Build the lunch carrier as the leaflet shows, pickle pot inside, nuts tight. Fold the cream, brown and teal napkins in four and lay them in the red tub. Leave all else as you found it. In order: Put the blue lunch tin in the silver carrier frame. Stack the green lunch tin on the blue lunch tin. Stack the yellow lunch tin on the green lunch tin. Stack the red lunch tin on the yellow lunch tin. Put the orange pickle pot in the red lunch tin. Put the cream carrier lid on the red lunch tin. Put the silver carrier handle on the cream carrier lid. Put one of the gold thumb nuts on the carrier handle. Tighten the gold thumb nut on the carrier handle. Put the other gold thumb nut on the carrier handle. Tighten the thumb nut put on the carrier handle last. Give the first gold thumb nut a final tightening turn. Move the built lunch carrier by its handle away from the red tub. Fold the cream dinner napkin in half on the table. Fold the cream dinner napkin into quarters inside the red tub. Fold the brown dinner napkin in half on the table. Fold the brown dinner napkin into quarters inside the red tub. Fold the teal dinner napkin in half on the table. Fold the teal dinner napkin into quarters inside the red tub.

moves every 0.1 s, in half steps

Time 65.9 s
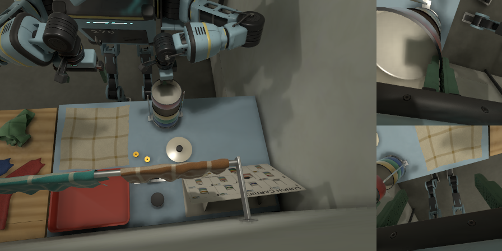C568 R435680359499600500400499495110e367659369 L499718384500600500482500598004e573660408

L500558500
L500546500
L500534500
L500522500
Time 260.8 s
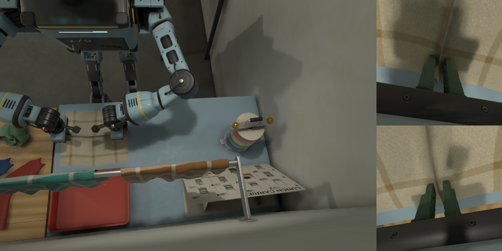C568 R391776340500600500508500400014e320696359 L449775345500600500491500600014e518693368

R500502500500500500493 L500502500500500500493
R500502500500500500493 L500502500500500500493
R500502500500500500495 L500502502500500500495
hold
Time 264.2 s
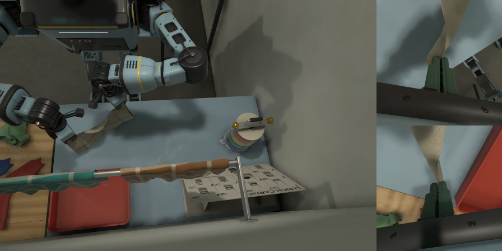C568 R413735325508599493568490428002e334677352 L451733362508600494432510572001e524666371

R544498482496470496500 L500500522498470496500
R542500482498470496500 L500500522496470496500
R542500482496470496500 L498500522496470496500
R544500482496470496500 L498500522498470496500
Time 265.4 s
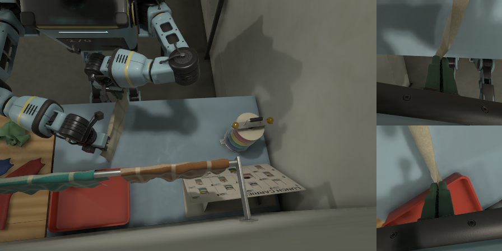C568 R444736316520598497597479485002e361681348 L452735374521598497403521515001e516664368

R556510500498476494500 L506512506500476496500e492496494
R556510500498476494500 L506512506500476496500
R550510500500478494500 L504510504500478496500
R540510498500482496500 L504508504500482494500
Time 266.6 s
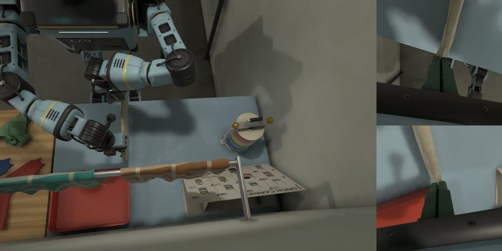C568 R459739316525597502596474508002e377685350 L453738375526597502404526492001e514665367

hold
hold
hold
hold
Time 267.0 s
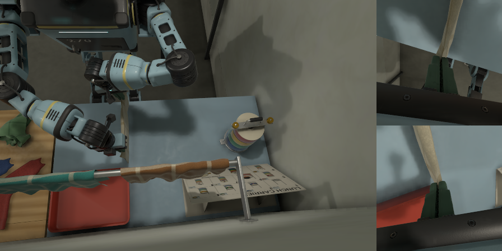C568 R459739316525597502596474508002e377685350 L453738375526597502404526492001e514665367

hold
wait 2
Le500506498
Re500496500 Le504524498
Le508534498
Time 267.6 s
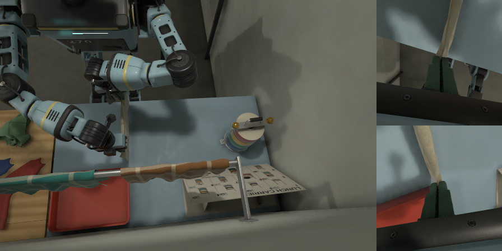C568 R459740317525597502596475508002e376686350 L453738375526597503404526493001e515667367

R502496500500500498500 L500500498498498500500e506534498
R496512502 L496508502e496522496
R488510498 L490508500500500498500e482500494
R482508498 L480510498
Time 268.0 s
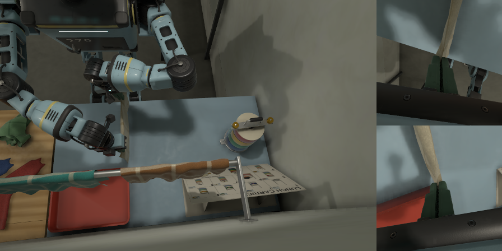C568 R458740316526597502596474508002e375685350 L452739375526596502404526492001e514671366

R474518498500500498500 L476518498500500498500
R470516496500500496500 L470518496500500498500
R466518496 L466518498500500498500
R464520498500500496500 L464518498500500496500
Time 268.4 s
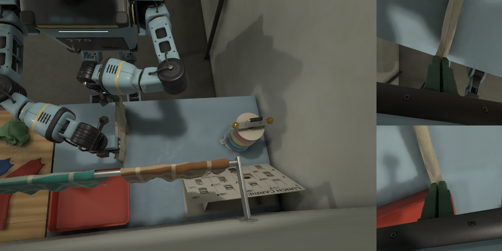C568 R452744316528596502596472508002e368688349 L446743374528596502404528492001e506673363

R464518498 L464518498500500496500
R462518498502500496500 L464520498500500496500
R462520498502498494500 L464522498500500496500
R464526496500500494500 L462524498500500496500
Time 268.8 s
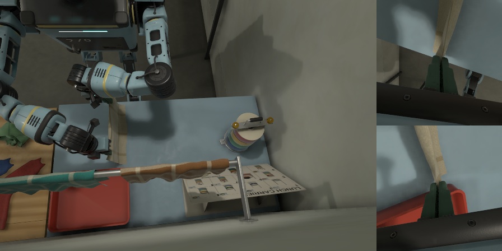C568 R444748315531595503595469508002e358692349 L438747374531595503405531492001e496677361

R466528496500500494500e460514502 L464526496500500496500
R466530496500500496500 L466530498500500494500e452516496
R464530496500500496500 L466532498500500494500e450514498
R466528498500500494500 L464530498500500496500
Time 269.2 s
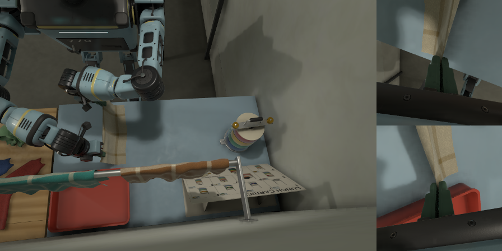C568 R436755314535594503593465508002e350695350 L430754373535594503407535492001e485681360

R464532498500500494500 L466532498502500496500
R466530496500500494500 L466530498500500496500
R466530496500500496500 L466530498500500496500
R466530498500500496500 L466530498500500494500
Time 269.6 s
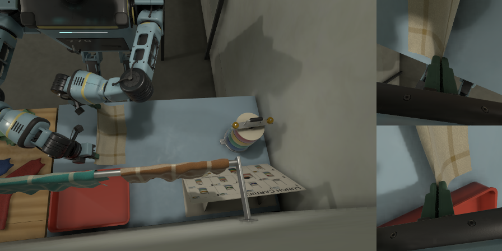C568 R429762314538592503592461508002e342700352 L422761372538592503408538492001e475686361

R466532498500500494500 L466530498
R466530496 L466528498500500496500
R468526496500500496500 L468526498500500496500e464532512
R470520496 L472522498e468530512
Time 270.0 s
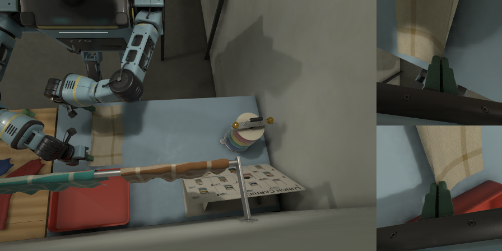C568 R421768313542591503591458508002e336704355 L415767372542591503409542492001e466692363

R474518498 L474518498e472518510
R478514498 L476516498500500500500e474518510
R478512498 L478514498e480524510
R482510498 L484508500e488522508
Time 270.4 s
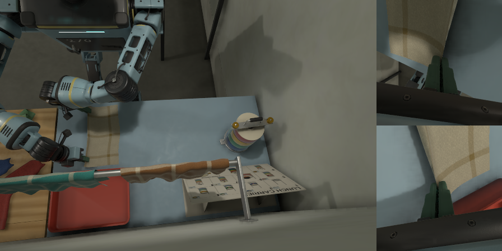C568 R416771313542591503590458508002e333705356 L410770371542591503410542492001e460696365

R488508500 L490506500e494520506
L494504500
hold
hold
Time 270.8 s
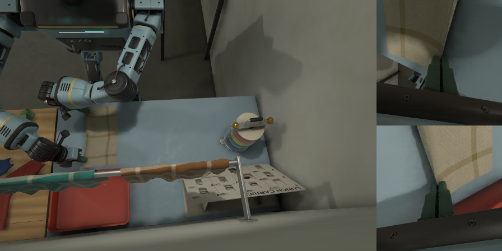C568 R414772313542591503590458508002e332706357 L408771371542591503410542492001e460699366

R500500500500500500510 L500500500500500500510
hold
R498498500 L498498500
R496498500500500502506 L498498500500500502506
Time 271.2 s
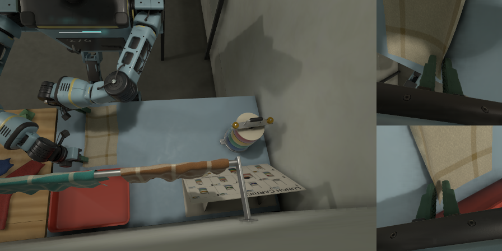C568 R414772313542591503590458508012e332706357 L408771371542591503410542492011e459699366

R492496498500500506500 L494496500500500506500
R490496498500500508500 L490496498500500508503
R484494500500500512500 L484494498500500512500
R478490500500502516506 L480490498498500516503
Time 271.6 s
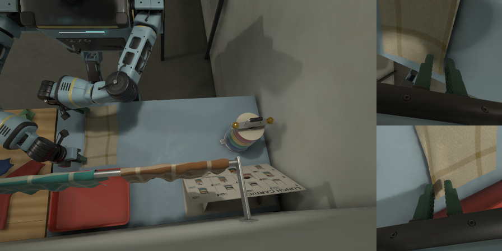C568 R412771312536593503593464508018e332704356 L406770371536593503407536493020e461699365

R476482498498504518500 L484482498498504518500
R476476498498506520504 L488476498500508520504
R478472500500510518500e500464490 L498470498500510518500
R480468502502514516503 L510468498500514516503
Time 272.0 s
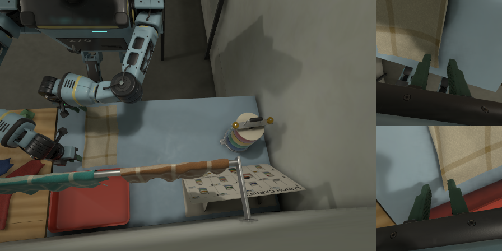C568 R407766312523597501597477503028e332698354 L403765371523597501403523497027e467696363

R482472506504520512500 L522472496500520512500
R484478508504524508500 L532478492498524510500e552474488
R486486512504528506500 L540486490498528508500
R488490512504530504503 L546490488500530506503
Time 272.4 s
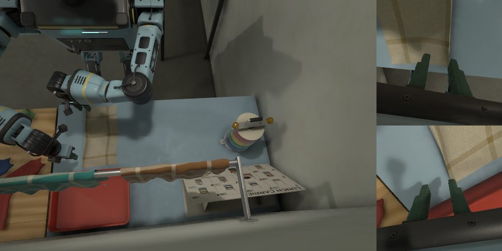C568 R403761314516599500598484485031e330693354 L410760369514599496402515515030e478692361

R490494514506530504500 L548492490500532506500
R490494514506530504500 L548492488500532506500
R490492514506532504500 L548494488498532506500
R490492514506532502503 L548494490498532506503
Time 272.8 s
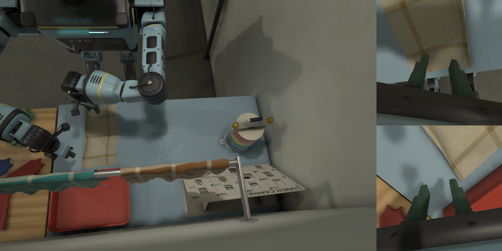C568 R401760316514599500593487465034e328693355 L419758367509599494407511535033e492689361

R488494514506530502500 L548494490498532506500
R488494516506530504500 L548494488500532506500
R490494514506532504500 L548494488500532504500e562482512
R492494514506532502503 L548494488498532504503e562478514
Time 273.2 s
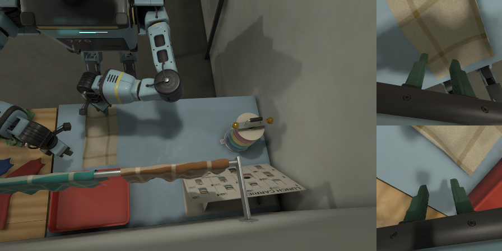C568 R398758320511599501580491441037e325692356 L431757364502600491420507559036e506686363

R492496518506532502500 L544496486498532506500
R494498520506530500500e490494504 L538498484500532506500
R498500524506530498500 L530500478500532506500
R502502528506532498500 L524504474500532506500
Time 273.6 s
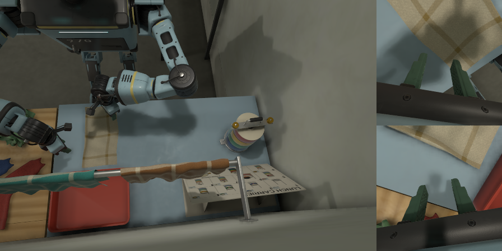C568 R397758324512599502564494423040e322691357 L440756361495599490436504577039e518684367

R506506530506532498500 L520506472500532506500
R506506530506532496504 L516506470500532506504
R506508532504532496500 L516506470500532506500
R506506532504532496500 L516506470500532506500
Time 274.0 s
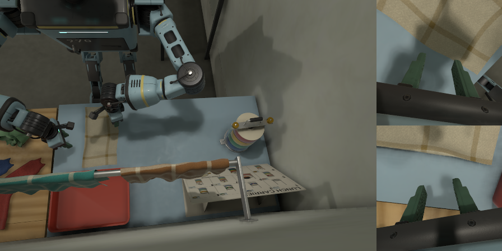C568 R398759331515599503543496410044e320693359 L444758354488599493457502590043e525685371

R508506532506532494500 L516506470500532508500
R508506530506530494500 L516506472500532508500
R506506528504528496500 L516506472500530506500
R504506526504526498500 L514506474500528504503
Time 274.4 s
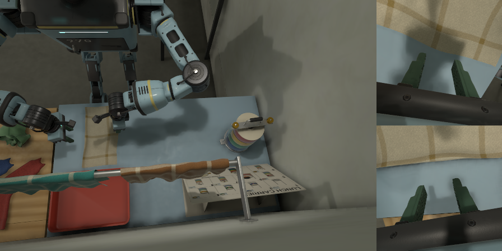C568 R400760338519598502520498402044e317695361 L447759348482598496480500598043e529686373

R504506522504522498500e494500504 L512504480500522504500
R504504514502516498500 L508502488500514504500
R502500506 L504502494498508502500
hold
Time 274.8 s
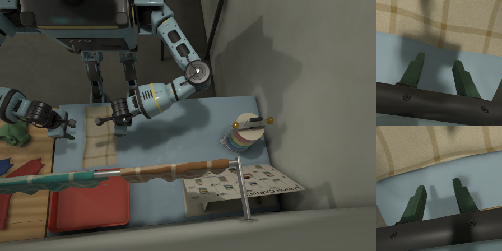C568 R400761341521598501508500400044e316696362 L449760345479598498491500600046e531687374

hold
hold
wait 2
R508506502502500498500 L494504500
R516512502 L488512500500498500500e492500494
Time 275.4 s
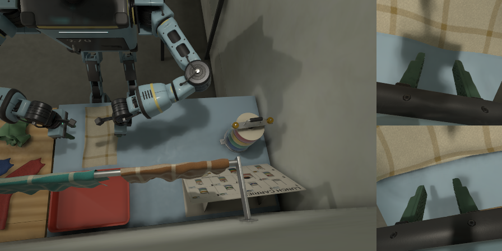C568 R401761341521598502509500400044e316696362 L449760345479598498492500600046e530687374

R524518502500498498500 L482520502500498502500e486506492
R530522502 L478522502500498502500
R534526504500496498500 L476524502500496502500
R532528504 L476526502500496502500
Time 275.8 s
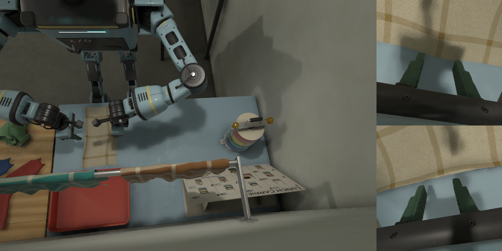C568 R407766342522597503510500401044e321699359 L444765345478597498490500599046e527689372

R530526502500498498500 L476526502500498504500
R530524504500498496500 L478524502500498504500
R522522502 L484522502
R514518502 L490520500
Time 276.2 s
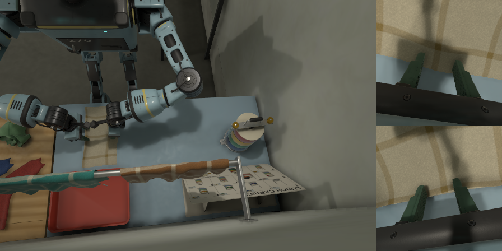C568 R413771343524597503512500401044e326703358 L440770346476597497488500599046e523694371

R508516502 L492516500
R506514500 L494514500
R504510500 L498510500
R502506500 L500508500
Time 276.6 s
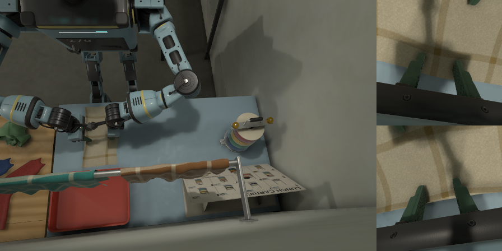C568 R414774343524597503512500401044e328705358 L438773346476597497488500599046e522696371

R500504500
R500504500 L500504500
L500502500500500500497
R500502500500500500503 L500502500500500500496
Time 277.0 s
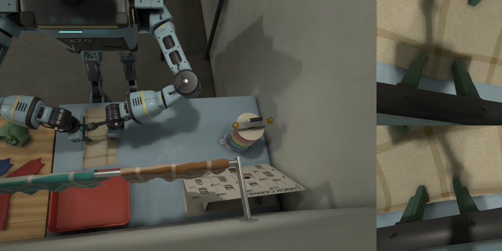C568 R415775343524597503512500401044e328705358 L438774345476597497488500599043e522696371

hold
R500500500500500500497 L500500500500500500503
hold
hold
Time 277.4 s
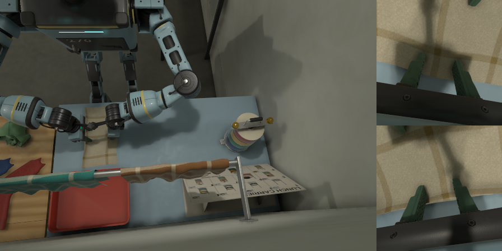C568 R415775343524597503512500401044e328705358 L438774345476597497488500599045e522696371

hold
R498498500 L500502500
R496494500
R494492498500500500503
R490494498
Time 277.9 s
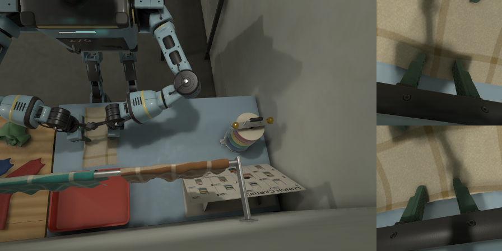C568 R414774343524597503512500401047e327705358 L438774345476597497488500599045e522696371

R488498498
R488502498500500500497
R490506498
R494508498500500500490
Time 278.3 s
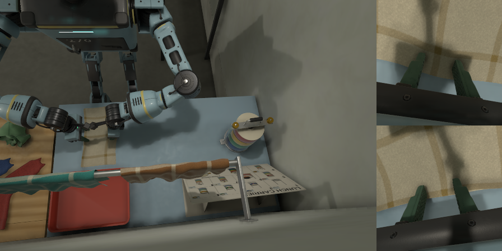C568 R411774343524597503512500401037e325705359 L438774345476597497488500599045e522696371

R498508498
R500506500500500500510
hold
hold
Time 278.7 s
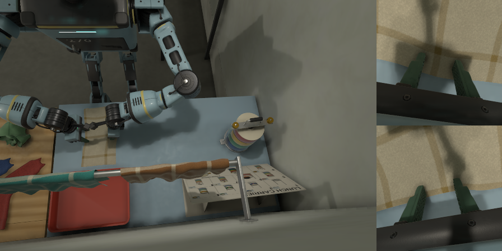C568 R411775342524597503512500401046e325705359 L438774345476597497488500599045e522696371

hold
hold
hold
R500502500500500500494 L500502500500500500494
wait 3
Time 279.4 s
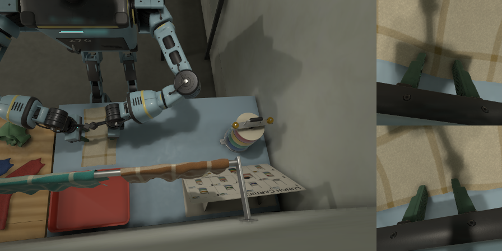C568 R411775343524597503512500401040e325705359 L438774345476597497488501599040e522696371

hold
hold
R500502500500500500495 L500502500502500500495
hold
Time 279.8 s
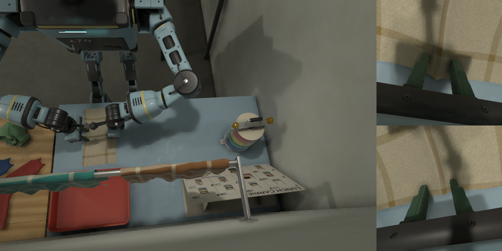C568 R411775343524597503512500401035e325705359 L438774345476597497488500599035e522696371

hold
hold
R500502500500500500495 L500502500500500500495
hold
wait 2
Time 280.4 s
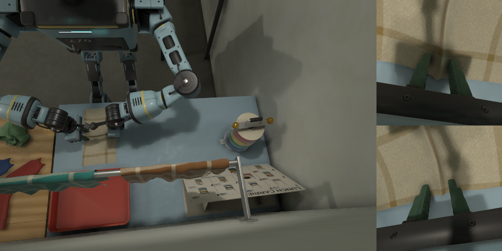C568 R411775343524597503512500401030e325705359 L438774345476597497488500599030e522696371

R500502498500500500495 L500502502500500500495
hold
hold
hold
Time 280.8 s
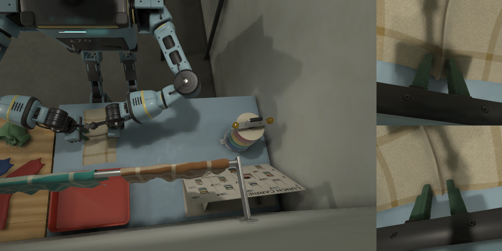C568 R411775343525597503512500401025e325705359 L438774346476597497488500599025e522696371

R500502500500500500495 L500502500502500500495
hold
hold
hold
R500502500500500500495 L500502500500500500495
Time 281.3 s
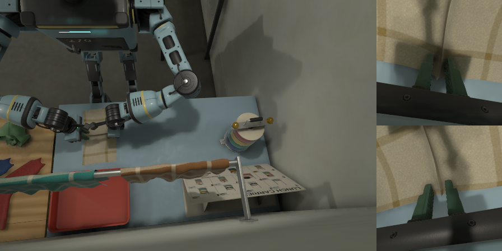C568 R411775343525597503512500401020e325705359 L438774346476597497488500599020e522696371

hold
hold
hold
R500502498500500502492 L500502500500500500492
R500502498500500502492 L500502500500500500492
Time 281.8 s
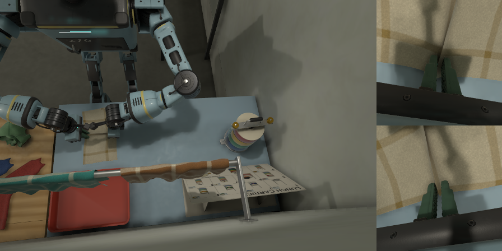C568 R411775343524597503512500401005e325705359 L438774345476597497488500599005e522696371

R500502500500500500495 L500502500500500500495
hold
hold
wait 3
R500498500 L500498500
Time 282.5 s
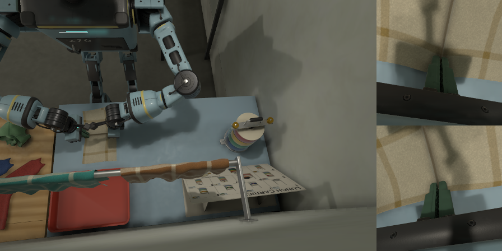C568 R411775343524597503512500401002e325705359 L438774346476597497488500599002e522696371

R500492500 L500492500
R500484498 L500484500
R500480500e498484496 L500480500
R500476500e498482494 L498476498e500480496
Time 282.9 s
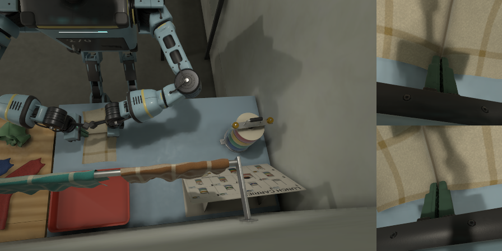C568 R411772343524597503512500401002e325703359 L438770346476597497488500599002e522695371

R500474500 L498474500
R500476500 L500476500
R500478500 L500478500
R500484500 L500484500
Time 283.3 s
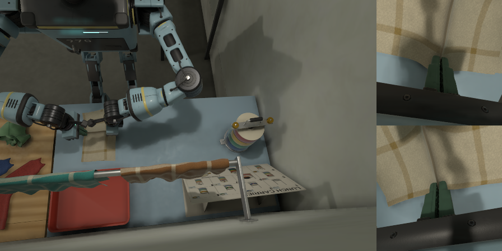C568 R411767342524597503512500401002e324701358 L438765346476597497488500599002e523691370

R500488500 L500488500
R500494500 L500494500
hold
R500500500 L500500500
hold
L500500500500500500528
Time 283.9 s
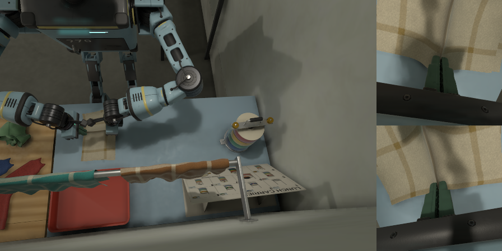C568 R411765342524597503512500401002e324700358 L438764346476597497488500599002e523690370

hold
hold
hold
L500500500500500500530
